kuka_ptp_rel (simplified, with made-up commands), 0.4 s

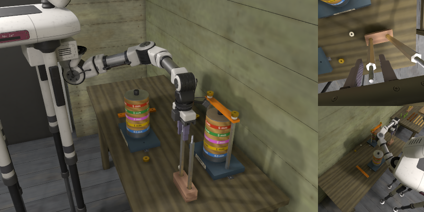R joints 28 106 95 76 73 89 -93, 480 -554 1022, 0 -1 -100, -18 -98 1, 36. Torso joints 665. Base. Camera -88 -1309 1673, 45 75 -49, 85 -52 0

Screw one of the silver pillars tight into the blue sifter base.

PTP_REL {A1 -0.06, A2 -0.30, A3 0.22, A4 0.12, A5 0.19, A6 -0.31, A7 -0.01}
GRIP(0.0)
